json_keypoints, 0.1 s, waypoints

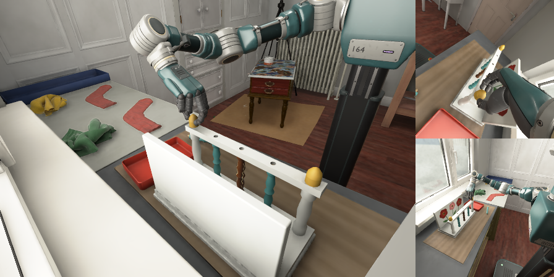R 610 -259 214, 1 1 -100, -6 100 1, 24, tips 16 27 124, 24 65 125, 6 67 125, -10 42 56, -22 42 51. Base. Camera 953 133 484, -59 -59 -55, -68 73 -5
{"arm": {"points": [609.7, -259.8, 333.5, 611.7, -280.8, 213.4, 609.2, -237.2, 213.7], "thumb": [16.1, 27.4, 124.3], "index": [24.3, 65.5, 124.7], "middle": [6.0, 66.6, 124.7], "ring": [-9.8, 41.5, 56.3], "little": [-21.8, 41.7, 51.1]}, "base": [0.0, 0.0, 0.000]}

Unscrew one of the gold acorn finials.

{"arm": {"points": [608.0, -259.8, 333.7, 600.0, -280.9, 213.5, 617.7, -237.6, 213.8], "thumb": [15.1, 25.4, 124.2], "index": [24.4, 67.8, 124.8], "middle": [6.0, 67.6, 124.7], "ring": [-10.0, 41.1, 56.2], "little": [-21.1, 40.8, 51.8]}, "base": [-0.1, -0.6, -0.001]}
